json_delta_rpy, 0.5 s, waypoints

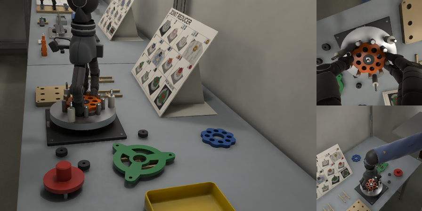R 489 -480 77, -1 -1 -100, 61 79 -1, 84, tips 0 -54 176, 15 53 178, -15 52 178. Base. Camera 141 -1259 450, 56 72 -41, 81 -58 8

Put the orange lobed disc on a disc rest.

{"arm": {"position": {"x": 0.5, "y": 1.1, "z": 57.4}, "rotation": {"roll": 0.6, "pitch": -0.4, "yaw": 0.0}, "grip": 0.45, "thumb": {"thumb_x": 0.0, "thumb_y": 13.5, "thumb_z": -1.1}, "index": {"index_x": 0.0, "index_y": -9.4, "index_z": -0.9}, "middle": {"middle_x": 0.0, "middle_y": -9.5, "middle_z": -0.9}}, "base": {"forward": 0.0, "left": 0.1, "turn_left": 0.0}}
